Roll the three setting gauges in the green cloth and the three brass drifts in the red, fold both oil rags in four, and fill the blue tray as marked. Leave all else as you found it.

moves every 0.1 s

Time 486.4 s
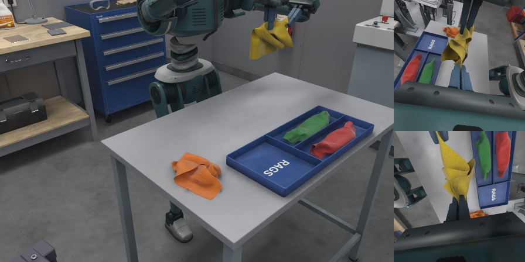C529 R557575562500600500567500426003e489540539 L577579584442562447432500574002e614583677

hold
hold
R500500500500500500527
hold
hold
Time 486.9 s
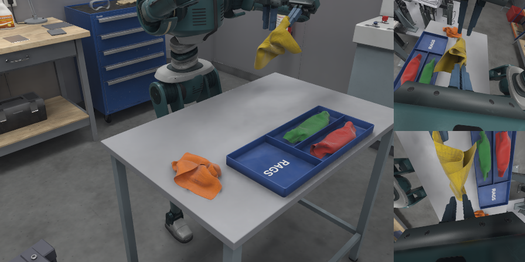C529 R557575562500600500567500426020e489540539 L577579584442562447432500574002e614583677

hold
hold
hold
hold
hold
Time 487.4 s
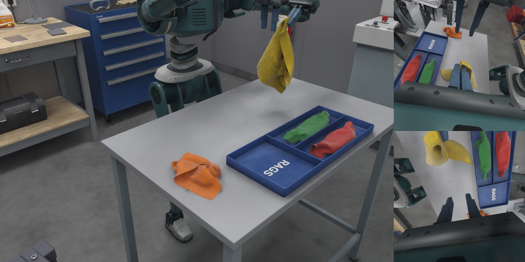C529 R557575562500600500567500426030e489540539 L577579584442562447432500574002e614583677

hold
hold
hold
hold
hold
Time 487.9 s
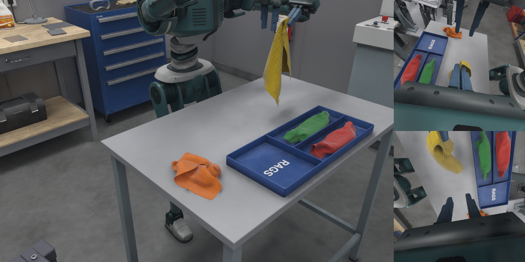C529 R557575562500600500567500426030e489540539 L577579584442562447432500574002e614583677

hold
hold
hold
R499497499 L500499500501500499500
R498494497501500499500 L500498500
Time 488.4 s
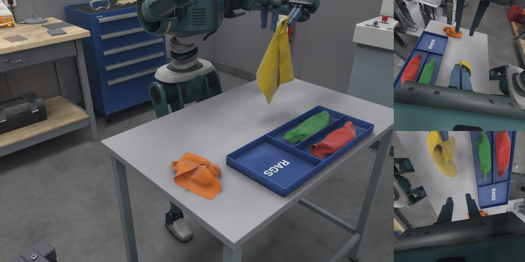C529 R556575562500600500568500426030e488540539 L577579584443563447432500574002e614583676

R495489495502500498500 L500497500502500498500
R492486493503500497500 L501497500503500497500
R490485491503500496500 L501495500504501495500
R488487488504500495500 L501494500504501495500
R486493488505500494500 L500494501504500495500
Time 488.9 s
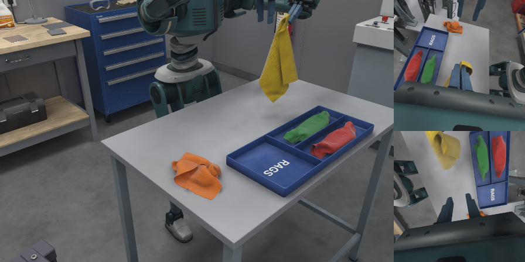C529 R552568557508600506568500426030e482540536 L578576584447569452433500574002e614579673

R485499488506500494500 L501495501505500495500
R484503488507500493500 L501495501505500495500
R483505487507500493500e468513488 L501494500504500495500
R482508486507500492500e465515489 L501495501504500495500
R482509487507500492500 L501495502504500495500
